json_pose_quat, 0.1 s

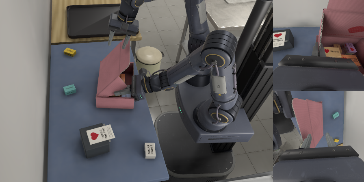R 497 -31 273, 24 -2 -97, 97 -5 24, 50. L 496 85 102, 92 -6 -39, -7 -100 -1, 2. Base. Camera 523 818 926, -10 -66 -74, -99 7 7
{"right": {"position": [0.497, -0.031, 0.273], "rotation": [0.090, 0.720, 0.683, 0.081], "gripper": 0.050}, "left": {"position": [0.496, 0.085, 0.102], "rotation": [0.014, 0.832, -0.031, 0.553], "gripper": 0.002}, "base": [0.000, 0.000, 0.000]}

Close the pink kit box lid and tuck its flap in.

{"right": {"position": [0.497, -0.025, 0.270], "rotation": [0.090, 0.721, 0.682, 0.084]}, "left": {"position": [0.497, 0.085, 0.101], "rotation": [0.014, 0.833, -0.029, 0.553], "gripper": 0.000}}
